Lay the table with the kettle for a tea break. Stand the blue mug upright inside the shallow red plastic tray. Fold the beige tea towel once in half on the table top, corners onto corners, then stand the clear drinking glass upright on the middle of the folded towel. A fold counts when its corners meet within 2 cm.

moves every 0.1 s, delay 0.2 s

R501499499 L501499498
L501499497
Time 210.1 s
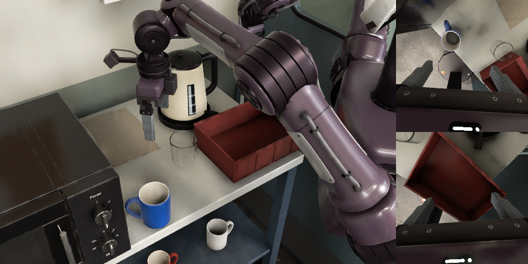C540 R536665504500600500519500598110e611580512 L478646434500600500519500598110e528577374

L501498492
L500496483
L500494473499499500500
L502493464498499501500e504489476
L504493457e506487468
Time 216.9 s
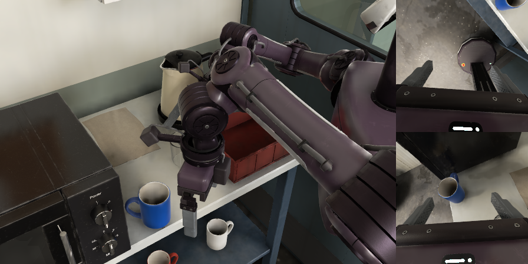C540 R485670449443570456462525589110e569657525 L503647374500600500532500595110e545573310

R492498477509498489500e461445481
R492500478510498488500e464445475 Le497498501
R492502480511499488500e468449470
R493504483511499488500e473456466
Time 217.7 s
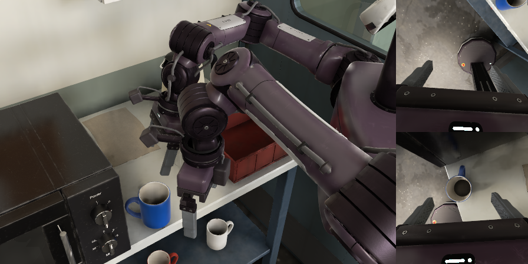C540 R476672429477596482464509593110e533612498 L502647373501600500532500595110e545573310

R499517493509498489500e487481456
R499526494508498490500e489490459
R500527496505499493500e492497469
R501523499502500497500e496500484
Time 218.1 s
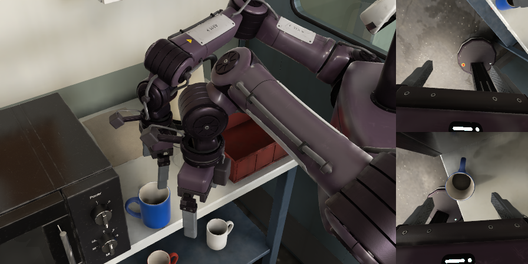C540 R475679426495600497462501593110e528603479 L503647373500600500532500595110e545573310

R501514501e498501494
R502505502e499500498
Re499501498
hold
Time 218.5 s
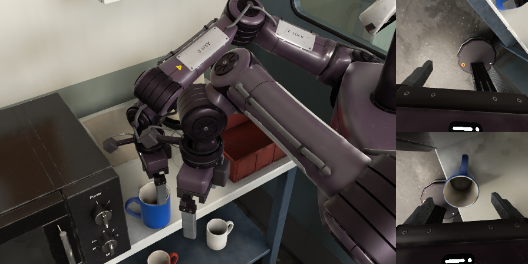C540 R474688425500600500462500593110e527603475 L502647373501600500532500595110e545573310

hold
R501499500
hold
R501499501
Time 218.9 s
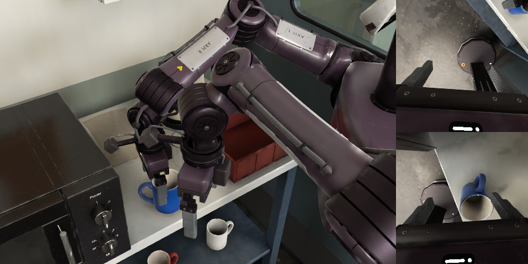C540 R475688425500600500462500593110e527603475 L503647373501600500532500595110e545573310

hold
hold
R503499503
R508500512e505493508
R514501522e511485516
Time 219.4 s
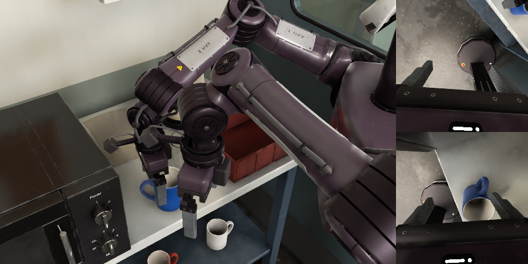C540 R474688425500600500462500593110e527603475 L503647373501600500532500595110e545573310

R519508529e513488523
R520516530500500500500e510499526
R513528519e500513517
R505537507e492524507
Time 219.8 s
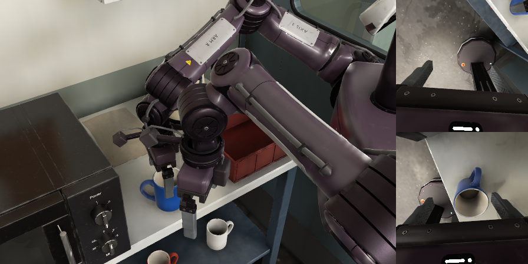C540 R479690433500600500462500593110e532598483 L503647373501600500532500595110e545573310

R501534500
R500524499
R501511500
R502502501
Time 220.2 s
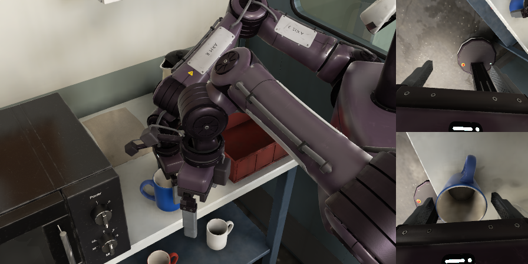C540 R482704438500600500462500593110e530606488 L502648374501600500532500595110e545573310

hold
R501500501500500500460
R501500500500500500460
R501499500500500500460
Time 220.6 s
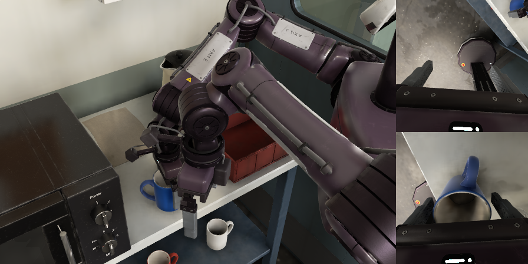C540 R482707438500600500462500593110e530608488 L503647373500600500532500595110e545573310

hold
R501499501500500501460
R502500501500500501460
R502500500500500500490
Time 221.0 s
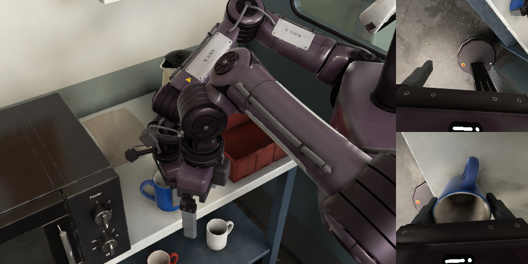C540 R482707438500600500462500593085e530608488 L502647373501600500532500595110e545573310

R501500500500500500490
R501500500500500500490
hold
hold
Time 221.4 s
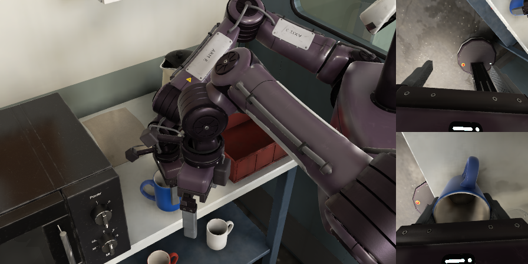C540 R482707438500600500462500593079e530608488 L503647374501600500532500595110e545573310

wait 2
R501488501
R502476501
R502462501500501500500
R505454503500502500500e511476501
R511453510500503500500e518470506
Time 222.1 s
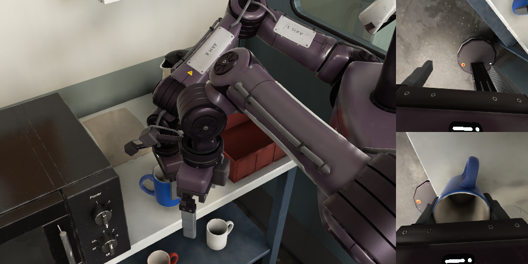C540 R482700438500600500462500593079e531606489 L502648374501600500532500595110e545573310

R519459518500503500500e524471514
R527472527500504500500e527482525
R532484534500504500500e529492533
R535493536500504500500e530499535
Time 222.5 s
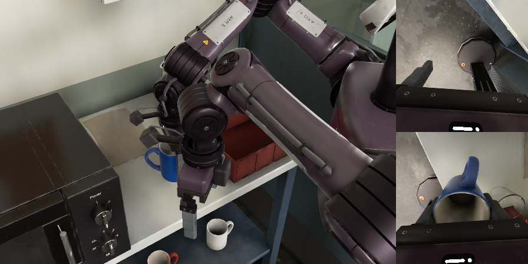C540 R490681446500600500468500595079e542592496 L503647373501600500532500595110e545573310

R536498537500504500500e534498531
R536499536500504500500e538496528
R536498535500504500500e538502528
R536499535500504500500e538510528
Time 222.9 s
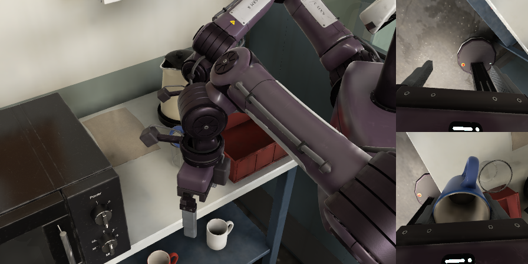C540 R505679462499600500473500596079e559591511 L503647374501600500532500595110e545573310

R535500535500504499500e539514526
R535500536501504499500
R534502535501504500500
R532509532500505500500e538526519
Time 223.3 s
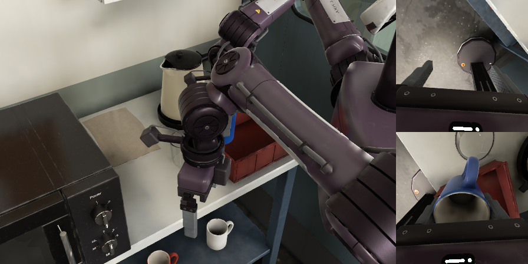C540 R519680476500600500479500598079e573595521 L503647374501600500532500595110e545574310

R528518528500504500500e534522513
R519528518501503500500e519521509
R510536509e503522506
R504538503501502499500e496519506
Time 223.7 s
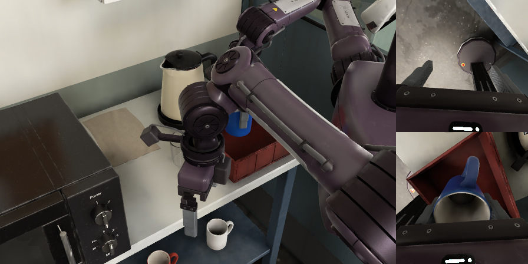C540 R532688490499600500485500599079e592609531 L503647374500600500532500595110e545573310

R501535500e493515504
R501526499e494512503
R501517499e497510503
R501507499e497506501
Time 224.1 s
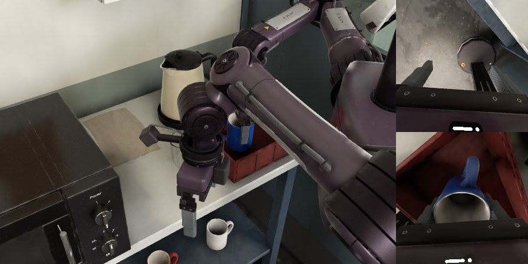C540 R533703491501600500487500599079e590615533 L502647374501600500532500595110e545573310

Re498499500
hold
hold
R501498499
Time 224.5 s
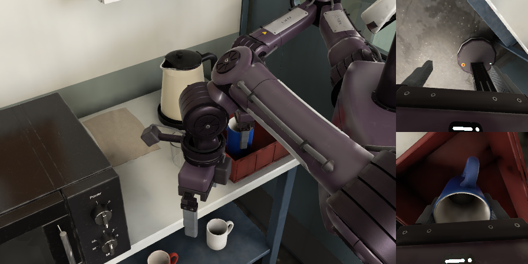C540 R533706491500600500487500599079e589618533 L503647374500600500532500595110e545573310

hold
hold
hold
R501499499500500500531
hold
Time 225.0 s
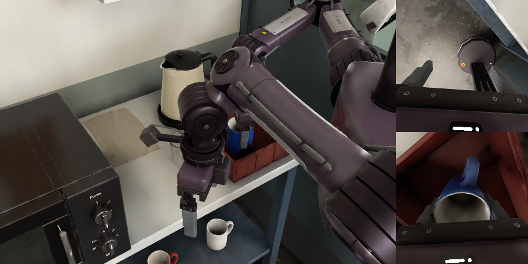C540 R533706491500600500487500599079e589618533 L503647374501600500532500595110e545573310

hold
hold
hold
hold
hold
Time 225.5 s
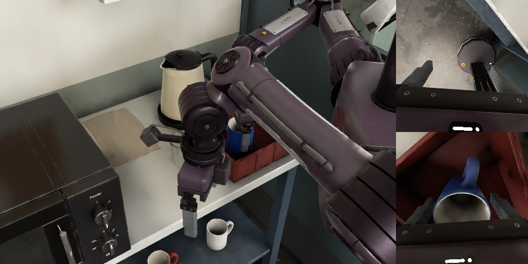C540 R533706491500600500487500599110e589618533 L503647374500600500532500595110e545573310

R501491499
R501480499
R500469499e504490499
R500462499e505477496
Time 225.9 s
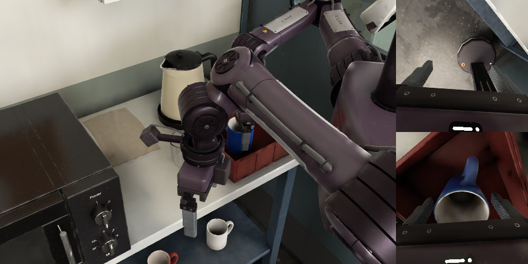C540 R533702491500600500487500599110e590618533 L503647374501600500532500595110e545573310

R493459500501499501496e500468492
R481460503502498501500e490466489
R468466505503497501489e479465486
R458475506504496502500e471467483
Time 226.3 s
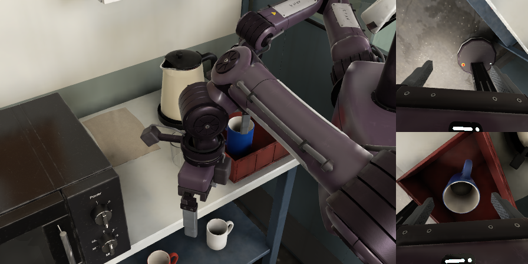C540 R530686491499600501486499599110e592610531 L503647374500600500532500595110e545573310

R454483506505495503485e467472481
R452488506505494503500e465478480
R452492507505494503493e464483479
R451496508505495503500e464488478
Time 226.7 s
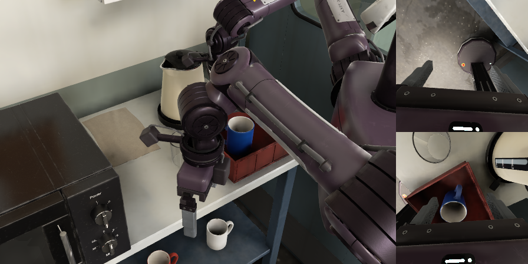C540 R511676494496600507479492598093e581596524 L502648374501600500532500595110e544573310

R450498508505495503493e463492477
R450499508505494503500e463495476
R451501507505494503494e464499475
R451504508506495503500e464504474
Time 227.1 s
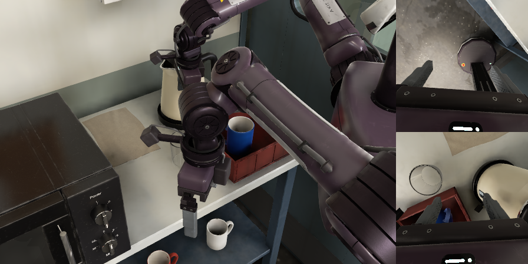C540 R489675498492599514472485595079e565590514 L503647374500600500532500595110e545573310

R452509508506495503493e463513476
R453515508505495503500e463521479
R456521508505495503495e464528480
R460527507505495503500e466533481
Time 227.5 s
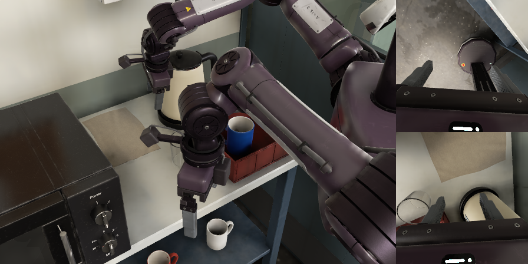C540 R466678501487597521464476590066e549591503 L503647374500600500532500595110e545573310

R464533507505496502496e468540481
R468536508504497502500e470542479
R473539509503498502500e475544479
R478539511503498502500e478547477
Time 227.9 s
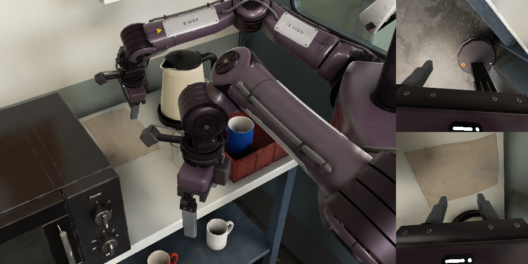C540 R448690504483595526459469586057e534605494 L503647374500600500532500595110e545573310

R486535511e484545478
R494527509
R500517507
R502506503
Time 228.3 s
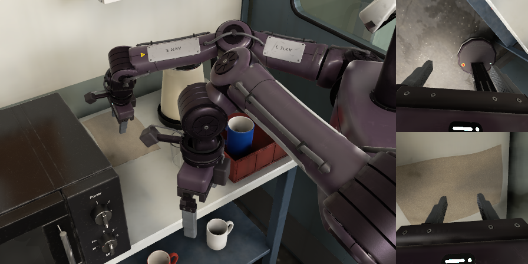C540 R438708508482594528458467584057e525626485 L502647374500600500532500595110e545573310

hold
hold
hold
hold
hold
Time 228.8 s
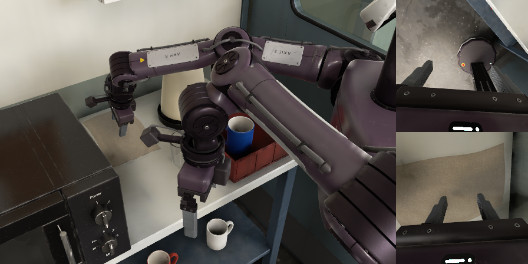C540 R438709509481594528458466584057e524627484 L503647374500600500532500595110e545573310

R504500500
R505500500
hold
hold
hold
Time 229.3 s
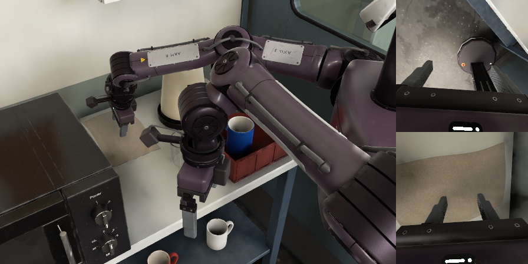C540 R439710509481594528458466584057e525627485 L503647374501600500532500595110e544573310

hold
R502502499
R503504498
R503504498500499499500
R503504499
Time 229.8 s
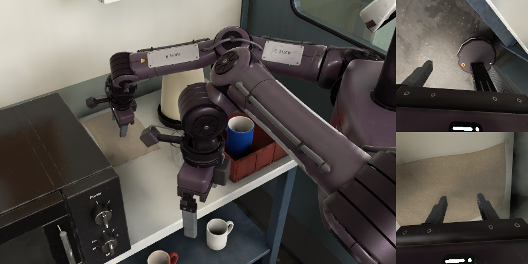C540 R439710508481594528458466584057e525627485 L503647374501600500532500595110e544573310

R503505498501500500500
R503504498
R503504499
R503505500
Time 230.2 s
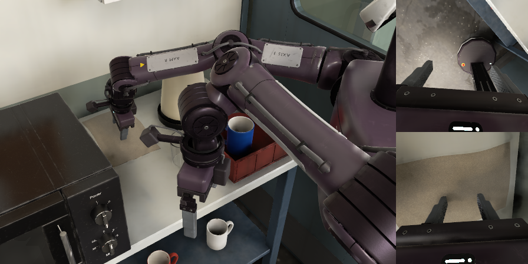C540 R439713508482594529457466584057e524629483 L503647374501600500532500595110e544573310

R503505500
R503499500
hold
hold
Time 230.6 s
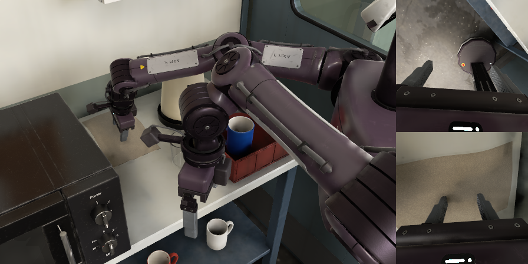C540 R439714508482594529457466584057e524630483 L503647373500600500532500595110e544573310

R503499500
hold
hold
R503501500
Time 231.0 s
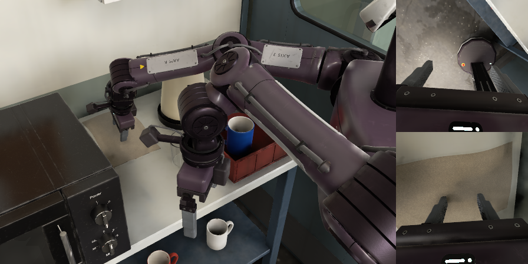C540 R439714508482594529457466584057e524630483 L503647374501600500532500595110e544573310

R503502498499500500500
R506503492497500498500
R509504485495500497500
R512504479494500496500
R514505476492500495500
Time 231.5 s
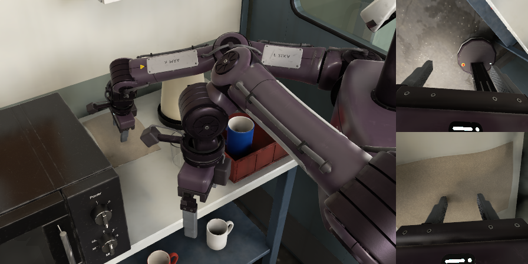C540 R439714507483595527457468584056e524630482 L503647374500600500532500595110e544573310

R514505472491500494500
R515505472491500493500
R515505472491500494500
R514504473491500495500
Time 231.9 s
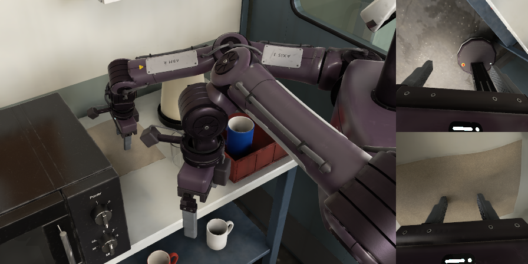C540 R444716495491599514455483587056e523631479 L503647374500600500532500595110e544573310

R514504477492500495500
R511503481494500496460e498503490
R508502489497500498460e499502495
R505501496499500499460e499501496
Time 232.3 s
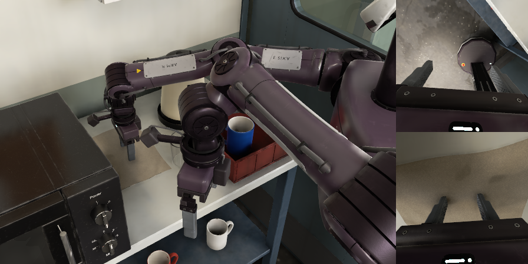C540 R448717485498600503454496589057e522631478 L503647374501600500532500595110e544573310

Re499501495
R504501500500500500490
R504501500500500500490
R504501500500500500490
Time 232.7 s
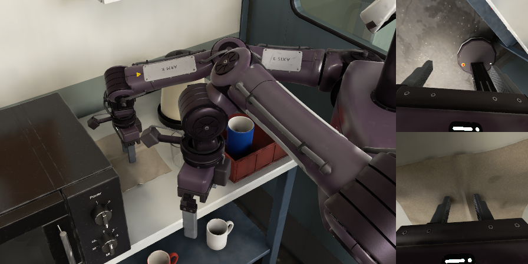C540 R449717482501600500454500589030e522630478 L503647373500600500532500595110e545573310

R503501500500500500490
R503501500500500500490
R503501499500500500490
R503501500500500500493
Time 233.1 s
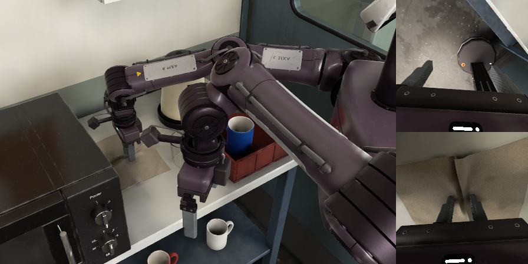C540 R449717483500600500454500589023e522630478 L503647374500600500532500595110e544573310

R504501500500500500493
hold
hold
hold
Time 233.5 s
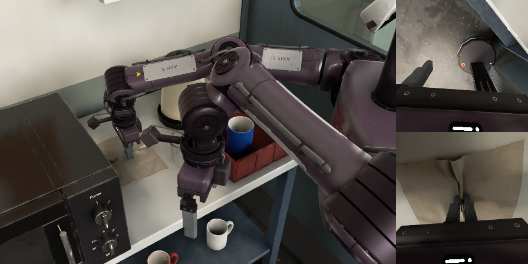C540 R449717483500600501454500589008e522630478 L503647373501600500532500595110e544573310

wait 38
R503500500
R501493503502498502500
R499483507505497504500
R497473511507496505495
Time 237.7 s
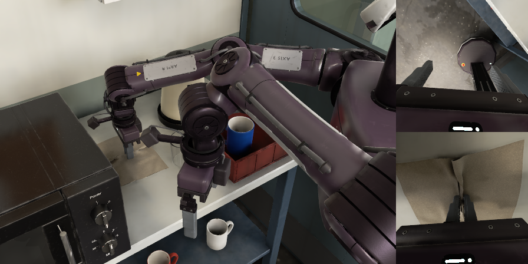C540 R449717483500600501454499589006e522630478 L503647374501600500532500595110e544573310

R496468512508496505500
R494467513509496505500
R493468513510497505500
R493468515510498505500
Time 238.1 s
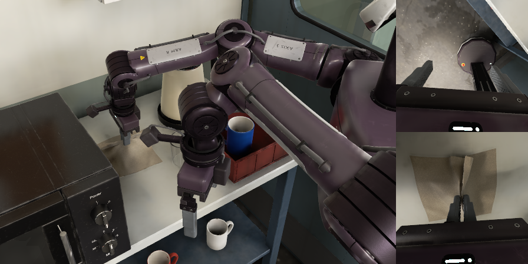C540 R447705488492599512449486585006e525622484 L503647374501600500532500595110e545573310

R492468516509498506500
R491468516508499506500
R493472515508500505500
R499487504507500504500
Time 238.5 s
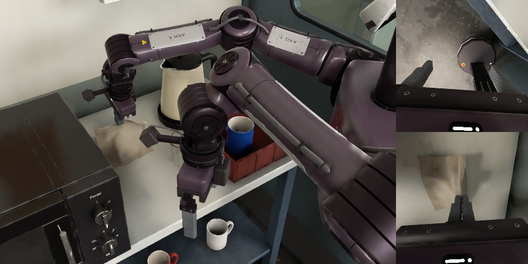C540 R442691494483595525448470580002e527614486 L503647374501600500532500595110e545573310

R506504492506500504500
R512516485504500503500
R514522482502500502500
R515524480501500501500
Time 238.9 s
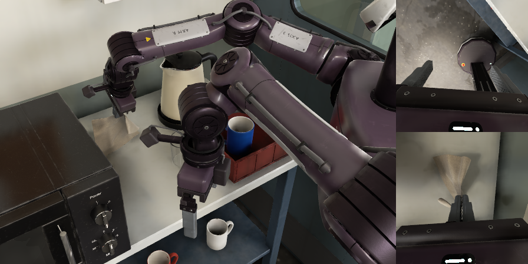C540 R442688494477591535450459576002e528611487 L503647374501600500532500595110e545573310

R515523479501500501500
R515521479502500501500
R515520480502500501500
R514519481502500501500e496505493
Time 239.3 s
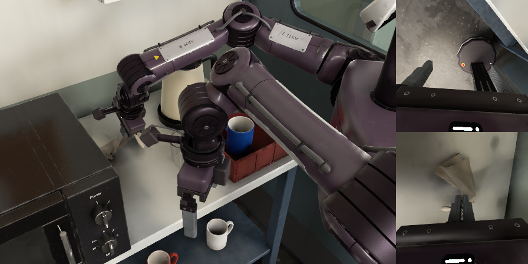C540 R449700484475589537451455575002e528614490 L503647374501600500532500595110e545573310

R513518482502500501500
R513517482502500501500
R513517483502500501500
R510513486
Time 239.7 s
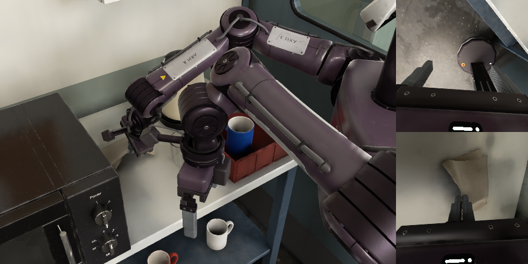C540 R454707477474588540452453574002e527616488 L503647374500600500532500595110e544573310

R508510490501500501540
R505505495501500501540
R503501499500500500540
R501499500500500500540
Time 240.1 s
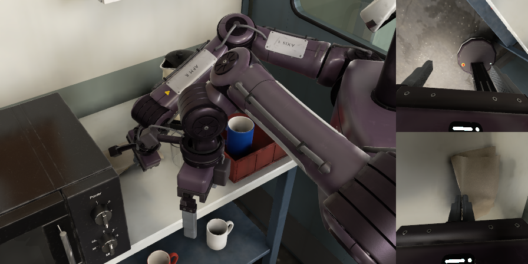C540 R457713471473587542452450573002e526619485 L503647373501600500532500595110e544573310

R501499500500500500531
hold
hold
hold
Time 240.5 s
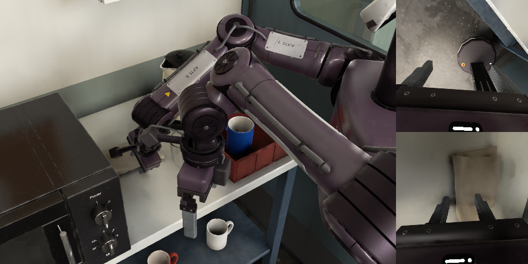C540 R457713471473587542452450573050e525619485 L503647374501600500532500595110e544573310

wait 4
R500499501
hold
hold
hold
R505490497
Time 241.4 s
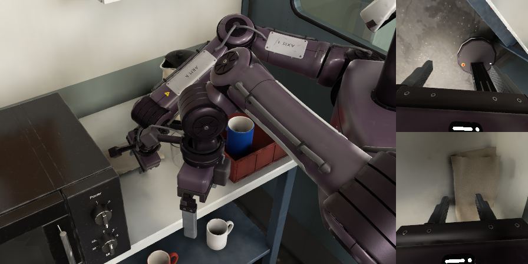C540 R457713471473587542452450573050e525619485 L503647374501600500532500595110e544573310

R508481495498501500490
R509484504494504497500
R510493517491507494481
R508499525489508493500
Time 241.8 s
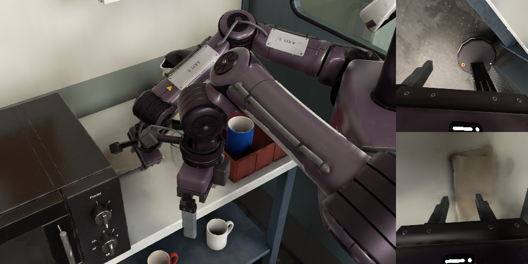C540 R459708470474588540453452574050e526617486 L503647373501600500532500595110e544573310

R507503528488508493485e508499516
R507504528489508492500e506494508
R507503527490509492491e503498504
R507502526490509492500e501506504
